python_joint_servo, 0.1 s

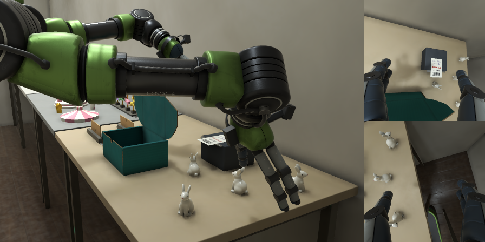R joints 22 0 87 51 -81 64, 528 -283 117, 39 5 -92, -15 -98 -12, 126, tips 0 -75 146, 12 74 147, -12 74 147. L joints 8 12 85 59 -80 72, 647 164 228, 49 -24 -84, -3 -97 26, 126, tips 0 75 145, 12 -74 147, -12 -74 147. Torso joints 765. Base. Camera 99 -717 382, 49 83 -25, 86 -50 0
right.servo_j([0.388, -0.005, 1.518, 0.892, -1.418, 1.109])
right.gripper.move(0.126)
right.move_thumb(0.000, -0.075, 0.146)
right.move_index(0.012, 0.074, 0.147)
right.move_middle(-0.012, 0.074, 0.147)
left.servo_j([0.141, 0.216, 1.492, 1.033, -1.396, 1.248])
left.gripper.move(0.126)
left.move_thumb(0.000, 0.075, 0.145)
left.move_index(0.012, -0.074, 0.147)
left.move_middle(-0.012, -0.074, 0.147)
torso.move(0.765)
base.move(0.000, 0.000, 0.000)

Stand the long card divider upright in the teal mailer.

right.servo_j([0.388, -0.004, 1.519, 0.891, -1.419, 1.110])
right.move_thumb(0.000, -0.074, 0.146)
right.move_index(0.012, 0.073, 0.147)
right.move_middle(-0.012, 0.073, 0.147)
left.servo_j([0.140, 0.217, 1.492, 1.033, -1.397, 1.250])
left.move_thumb(0.000, 0.074, 0.145)
left.move_index(0.012, -0.073, 0.147)
left.move_middle(-0.012, -0.073, 0.147)
